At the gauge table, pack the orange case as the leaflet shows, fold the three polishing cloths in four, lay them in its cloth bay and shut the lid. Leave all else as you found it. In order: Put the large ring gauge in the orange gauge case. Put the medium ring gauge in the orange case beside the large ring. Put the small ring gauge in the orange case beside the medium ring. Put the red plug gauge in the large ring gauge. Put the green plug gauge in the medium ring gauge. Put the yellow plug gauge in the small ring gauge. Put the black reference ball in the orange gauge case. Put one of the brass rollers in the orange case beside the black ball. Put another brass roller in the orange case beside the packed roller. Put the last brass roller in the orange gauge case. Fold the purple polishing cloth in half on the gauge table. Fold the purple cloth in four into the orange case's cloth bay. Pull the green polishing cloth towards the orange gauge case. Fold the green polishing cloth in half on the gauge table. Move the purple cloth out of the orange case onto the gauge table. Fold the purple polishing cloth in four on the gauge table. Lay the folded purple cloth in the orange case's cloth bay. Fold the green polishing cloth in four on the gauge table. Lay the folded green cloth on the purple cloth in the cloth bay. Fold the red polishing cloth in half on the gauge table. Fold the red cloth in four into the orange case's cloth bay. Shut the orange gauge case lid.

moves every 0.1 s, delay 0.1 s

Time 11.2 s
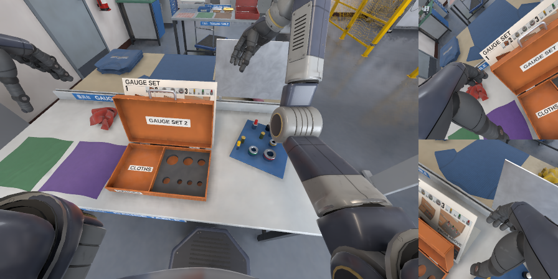C552 R523558376459587475482520596078t515501625i521593626m504593625r488594622l473595607e551566314 L406547324501600500492500400096t515512623i521394624m504394625r487393622l472396602e372550253 E505552

R517527504495495512500
R517527503495495511500
R517526503495495511500
R514524502495496510500
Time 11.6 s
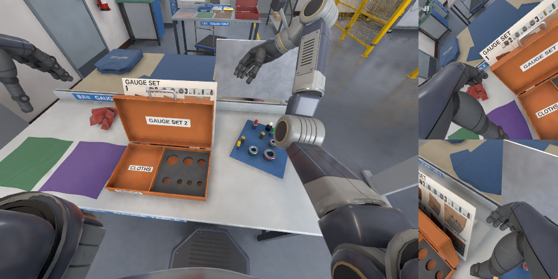C552 R529569378446576464471523593078t515500625i521593626m504593625r488594622l473595607e556572313 L406547324501600500492500400096t515512623i521394624m504394625r487393622l472396602e372550253 E505552

R512521502496497509500
R510516501497497507500
R507510500499498505500
R504504499500499502500
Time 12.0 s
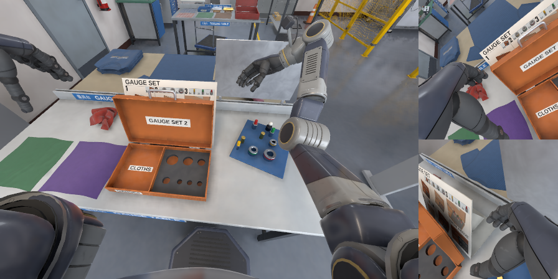C552 R534578379439567457463524590078t515500625i521593626m504593625r488594622l473595607e560575312 L406547324501600500492500400096t515512623i521394624m504394625r487393622l472396602e372550253 E505552

R502501499
hold
hold
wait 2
R501499498
